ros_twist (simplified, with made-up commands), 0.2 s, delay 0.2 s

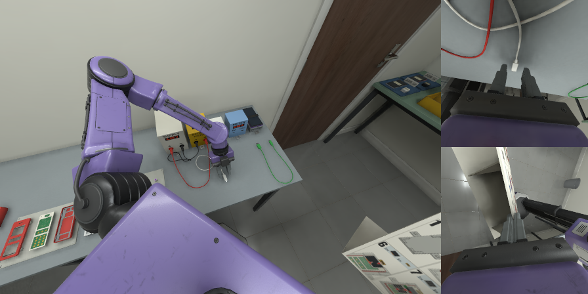R 376 -595 283, -47 17 -87, -81 30 50, 2. L 351 169 37, -23 -30 -93, 80 -60 0, 33. Base. Head 32 56. Camera 111 37 652, 47 30 -83, 53 -85 0

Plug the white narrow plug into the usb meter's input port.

right_twist: {linear: {x: 0.000, y: 0.000, z: 0.000}, angular: {x: 0.00, y: 0.00, z: 0.00}}
right_gripper: {position: 0.000}
left_twist: {linear: {x: -0.001, y: 0.003, z: -0.005}, angular: {x: 0.00, y: 0.00, z: 0.00}}
left_gripper: {position: 0.033}
cmd_vel: {linear: {x: 0.000, y: 0.000}, angular: {z: 0.00}}
head: {pan: 0.00, tilt: 0.00}
